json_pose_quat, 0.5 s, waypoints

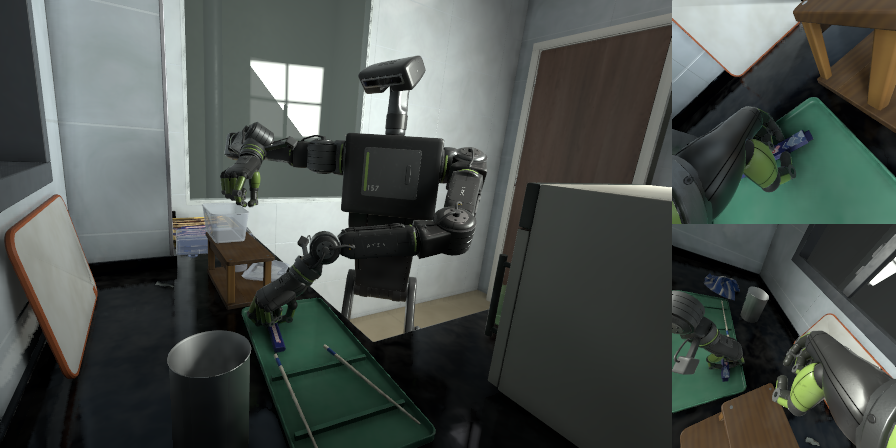R 356 -330 1051, 18 13 -98, 98 -8 17, 7, tips 17 31 106, 18 63 107, 6 43 74, -10 41 66, -22 39 60. L 446 -224 806, -7 -4 -100, -53 85 0, 8, tips 17 -30 106, 18 -63 108, 6 -44 67, -10 -41 60, -22 -41 54. Base. Camera 1099 21 1214, -96 -17 -23, -19 98 7
{"right": {"position": [0.356, -0.330, 1.051], "rotation": [0.013, 0.727, 0.678, 0.108], "gripper": 0.007, "thumb": [0.017, 0.031, 0.106], "index": [0.018, 0.063, 0.107], "middle": [0.006, 0.043, 0.074], "ring": [-0.010, 0.041, 0.066], "little": [-0.022, 0.039, 0.060]}, "left": {"position": [0.446, -0.224, 0.806], "rotation": [0.041, 0.273, -0.961, 0.009], "gripper": 0.008, "thumb": [0.017, -0.030, 0.106], "index": [0.018, -0.063, 0.108], "middle": [0.006, -0.044, 0.067], "ring": [-0.010, -0.041, 0.060], "little": [-0.022, -0.041, 0.054]}, "base": [0.000, 0.000, 0.000]}

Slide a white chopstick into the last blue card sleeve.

{"right": {"position": [0.413, -0.242, 0.991], "rotation": [-0.032, 0.790, 0.609, 0.064], "thumb": [0.018, 0.031, 0.105], "middle": [0.006, 0.044, 0.074], "ring": [-0.010, 0.041, 0.065], "little": [-0.022, 0.039, 0.059]}, "left": {"position": [0.433, -0.156, 0.847], "rotation": [0.007, 0.421, -0.905, 0.053], "gripper": 0.000, "thumb": [0.018, -0.035, 0.105], "index": [0.019, -0.056, 0.105], "middle": [0.006, -0.045, 0.065], "ring": [-0.010, -0.042, 0.058], "little": [-0.022, -0.041, 0.052]}}
